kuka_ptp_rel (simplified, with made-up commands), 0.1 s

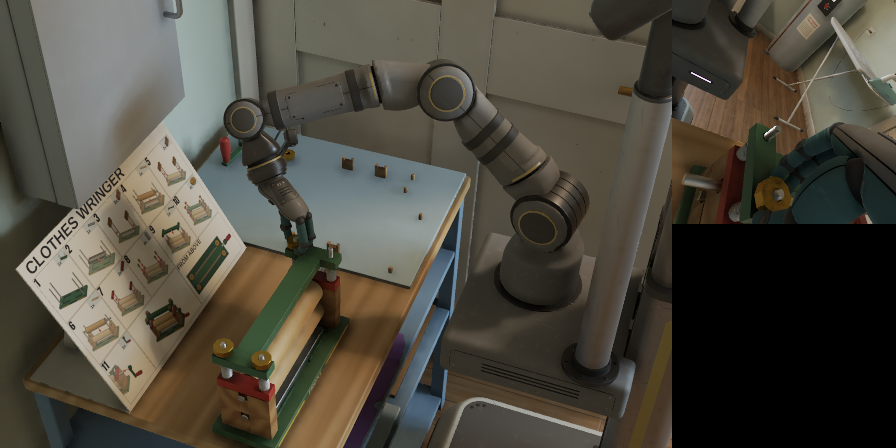R joints 9 41 40 69 6 97 -121, 433 174 186, -1 0 -100, -85 52 1, 26, tips 12 19 105, 17 58 105, 3 57 105. Torso joints 429. Base. Camera -86 1260 1249, 29 -70 -65, -93 -37 -1

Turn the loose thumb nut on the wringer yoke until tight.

PTP_REL {A1 1.20, A2 -1.42, A3 -0.24, A4 2.16, A5 1.75, A6 -2.60, A7 2.25}
GRIP(23.5)
SET_index({index_x 0.0, index_y -1.5, index_z 0.0})
SET_middle({middle_x 0.0, middle_y -1.7, middle_z -0.4})
